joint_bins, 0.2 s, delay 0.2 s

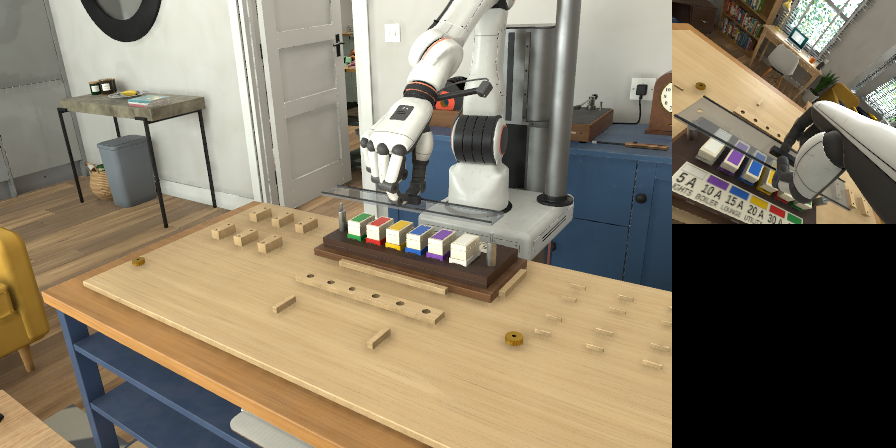R joints -9 -22 133 -23 34 12, 510 65 981, 7 0 -100, 100 -2 7, 0, tips 24 50 154, 27 77 157, 9 64 89, -14 61 79, -31 59 72. Torso joints 407. Base. Camera 1372 619 1358, -71 -60 -37, -62 78 -7

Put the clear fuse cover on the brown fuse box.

128 128 129 127 127 130 0 128 128 128 128 128 128 128 128 128 128 128 128 128 128 128 128 128 128 128
